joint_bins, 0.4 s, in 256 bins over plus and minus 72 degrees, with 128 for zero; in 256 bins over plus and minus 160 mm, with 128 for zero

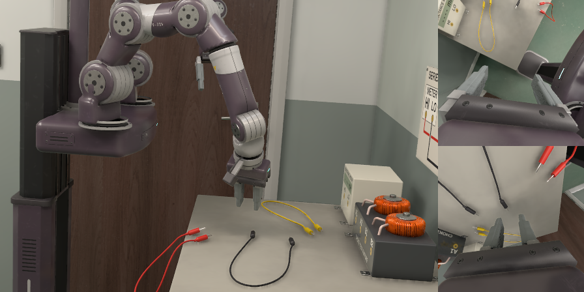R joints 19 26 42 87 43 37 -130, 427 -219 94, 6 41 -91, -96 26 6, 34. L joints 8 -10 4 134 27 49 81, 316 147 330, 14 -32 -94, -96 -29 -5, 94. Torso joints 818. Base. Camera 423 -1832 560, -5 98 -20, 100 6 6

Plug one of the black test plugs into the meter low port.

128 134 128 121 127 130 119 92 128 128 128 128 128 128 128 255 128 128 128 128
